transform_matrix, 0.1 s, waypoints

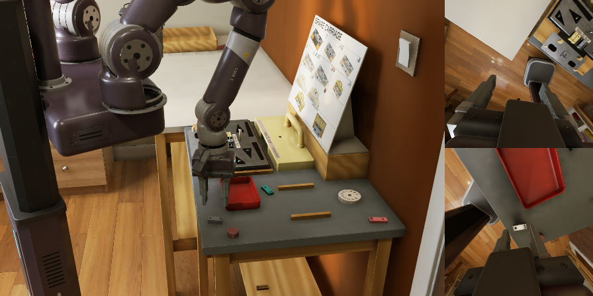R 228 -213 62, 1 0 -100, 77 -64 0, 40. L 335 360 280, 0 0 -100, 0 -100 0, 94. Base. Camera -260 -1066 688, 46 77 -45, 85 -52 -1
right matrix: 0.639 0.769 0.007 0.228 0.769 -0.639 0.003 -0.213 0.007 0.003 -1.000 0.062; gripper: 0.040
left matrix: 1.000 0.000 -0.002 0.335 0.000 -1.000 -0.002 0.360 -0.002 0.002 -1.000 0.280; gripper: 0.094
base: 0.000 0.000 0.000

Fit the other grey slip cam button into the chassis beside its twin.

right matrix: 0.639 0.769 0.007 0.228 0.769 -0.639 -0.004 -0.215 0.002 0.007 -1.000 0.055
left matrix: 1.000 0.000 -0.001 0.335 0.000 -1.000 -0.001 0.360 -0.001 0.001 -1.000 0.279
base: -0.001 0.000 0.000
